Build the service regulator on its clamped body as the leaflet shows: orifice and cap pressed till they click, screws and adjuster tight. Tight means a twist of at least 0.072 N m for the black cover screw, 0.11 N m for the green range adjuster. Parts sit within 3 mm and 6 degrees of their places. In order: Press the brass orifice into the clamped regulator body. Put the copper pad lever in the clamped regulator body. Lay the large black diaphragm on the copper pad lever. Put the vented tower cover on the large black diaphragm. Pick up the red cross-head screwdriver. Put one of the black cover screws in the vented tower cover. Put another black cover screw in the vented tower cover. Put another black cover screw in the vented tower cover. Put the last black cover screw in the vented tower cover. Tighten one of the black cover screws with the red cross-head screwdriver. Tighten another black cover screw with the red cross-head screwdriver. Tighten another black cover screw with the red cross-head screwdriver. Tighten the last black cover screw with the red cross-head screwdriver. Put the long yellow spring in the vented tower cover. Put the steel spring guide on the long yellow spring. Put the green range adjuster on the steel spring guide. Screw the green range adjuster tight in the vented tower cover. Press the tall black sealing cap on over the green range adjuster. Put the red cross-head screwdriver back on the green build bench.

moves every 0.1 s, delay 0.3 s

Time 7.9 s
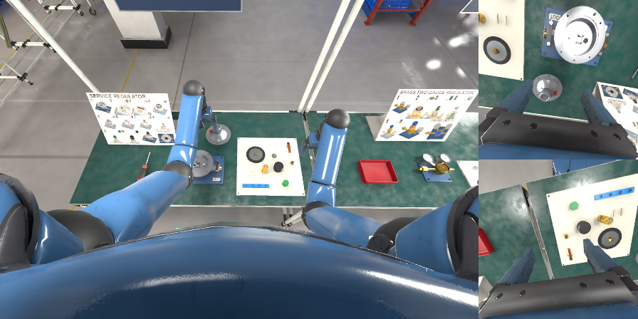C563 R582680345500600500400500503094e562646272 L460680380500600500400500503094e452633301

hold
B502501503
B506502511
B512504522
B518507532
B523509541
B526510547
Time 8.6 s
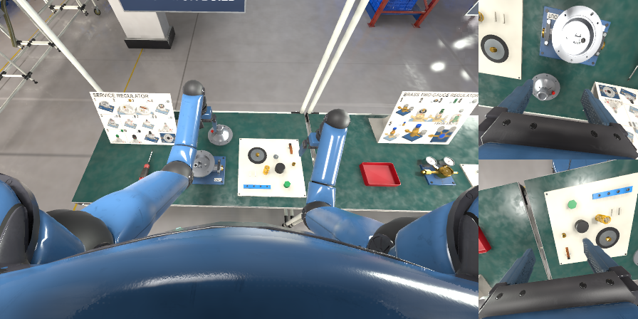C563 R581679346500600501400500503094e561646273 L460679380500600500400500503094e451633302

B528511552
B529512554
B529512554
B527512551
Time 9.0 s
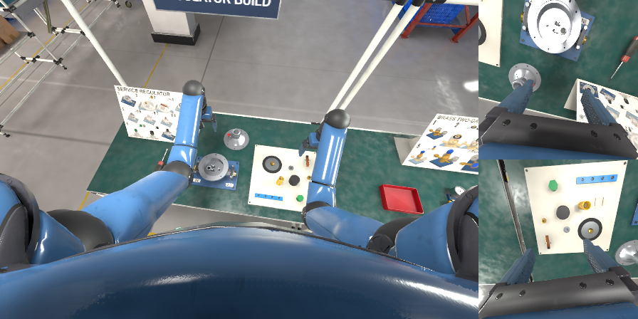C564 R582680345500600500400500503094e562646271 L460680379500600500400500503094e452633300

B525510546
B521508540
B516506531
B511504520
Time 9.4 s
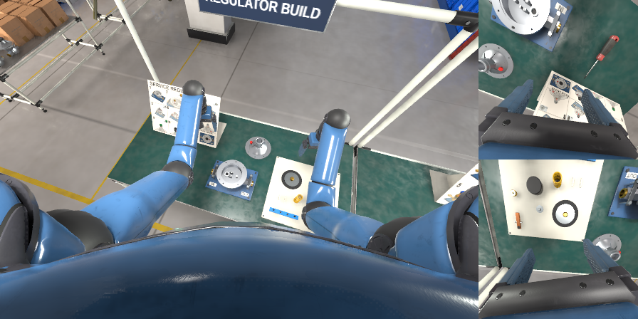C563 R582680345500600500400500503094e562646271 L460680379500600500400500503094e452633301

B505502509
hold
hold
hold
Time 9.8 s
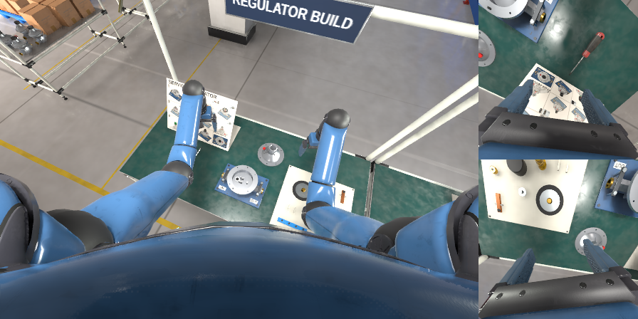C564 R582680345500600500400500503094e562646271 L460680379500600500400500503094e453633300

hold
hold
hold
hold
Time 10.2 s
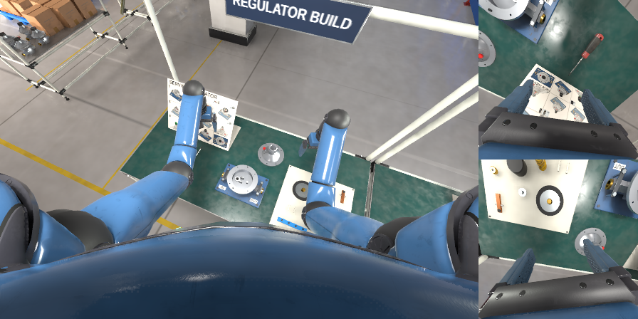C563 R582680345500600500400500503094e562646272 L460679380500600500400500503094e452633301

hold
hold
R507503491500497500460
R514509482501493500460 L500500500
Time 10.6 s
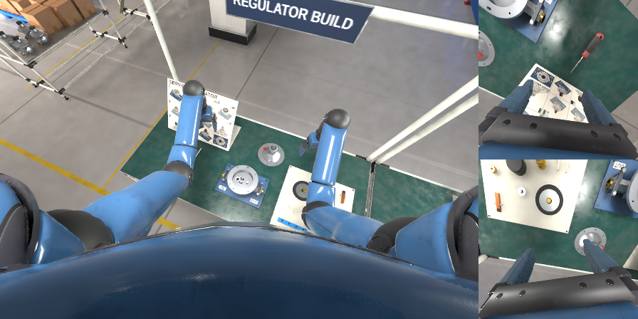C563 R582680345500600500400500503094e562646271 L460680379500600500400500503094e452633301

R519516474501490500460
R523521468501489500500
R526523465501489500460
R527523465500489499473
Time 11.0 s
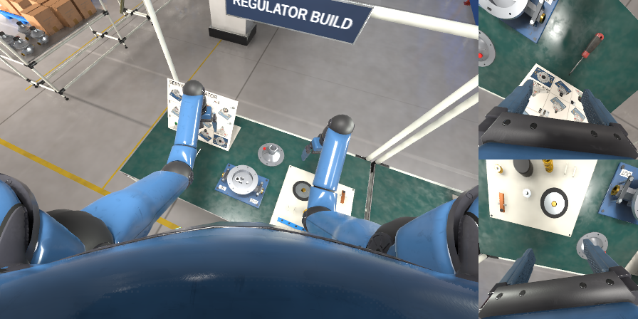C563 R587684338500600501400500493082e562648265 L460680379500600500400500503094e452633301

R527522465500489499500
R528520464500490499500
R528518464500491499500
R528517464499492499500
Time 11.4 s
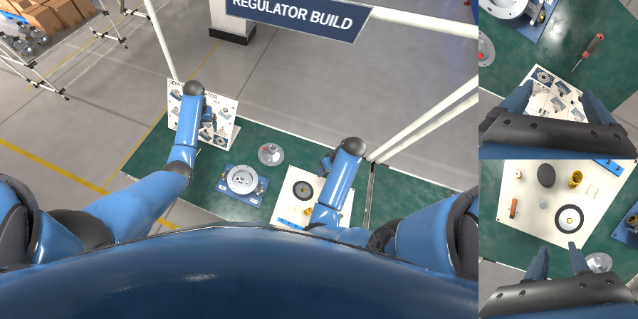C563 R599694323499600502403500476040e560651254 L460679380500600500400500503094e452633301

R529518464499492499500
R529520464499492500500
R528523465499492500500
R526525467499493499500
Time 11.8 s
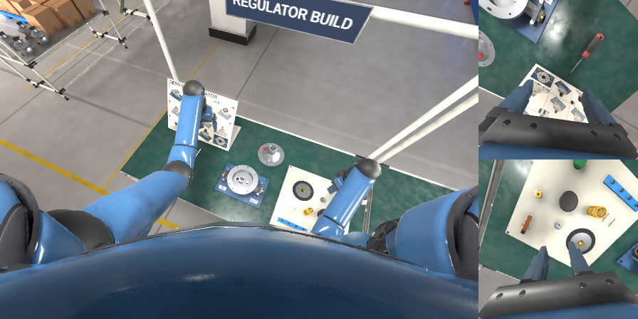C563 R613703304499600502407500462040e557651247 L460680379500600500400500503094e452633301

R522526472499494499500
R518524478499494499500
R513519485499496499500
R508513491499498499500
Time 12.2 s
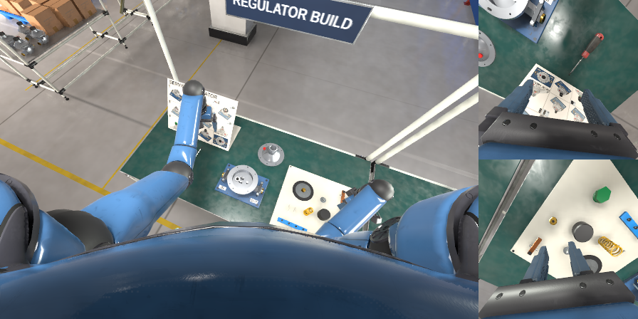C563 R622713292499600501412500453040e557651246 L460680380500600500400500503094e452633301

R504506496
hold
R500499500500500500500
hold
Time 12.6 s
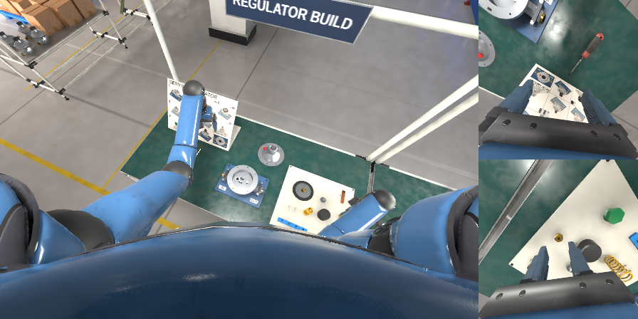C563 R626719287500600500414500449040e558651246 L460680379500600500400500503094e452633301

hold
R500500500
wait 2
R499510499
R498521498
R498525498
R499523499
